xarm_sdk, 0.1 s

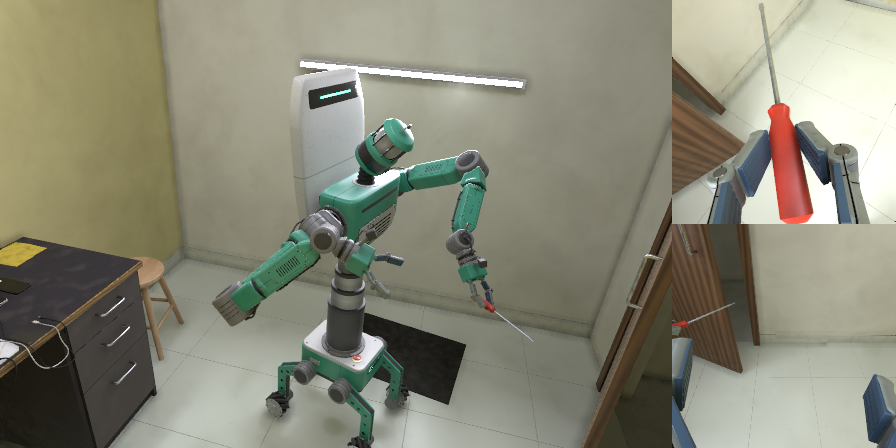R 388 -456 364, 90 25 -37, 19 -97 -18, 116. L 569 -103 158, 65 -38 -66, -50 -87 0, 22. Base. Camera 765 -1428 1018, -46 77 -44, 85 53 6
right.set_servo_cartesian([387.7, -456.3, 363.6, -154.7, -65.8, -12.0])
right.set_gripper_position(850)
left.set_servo_cartesian([568.6, -102.6, 158.4, 179.8, -48.8, -29.8])
left.set_gripper_position(158)
base.move(0.0, 0.0, 0.0)

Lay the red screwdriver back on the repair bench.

right.set_servo_cartesian([387.3, -457.9, 362.9, -155.0, -65.7, -11.7])
left.set_servo_cartesian([568.3, -103.7, 158.5, 179.9, -48.8, -29.8])
left.set_gripper_position(0)
base.move(-23.1, -21.5, -5.4)
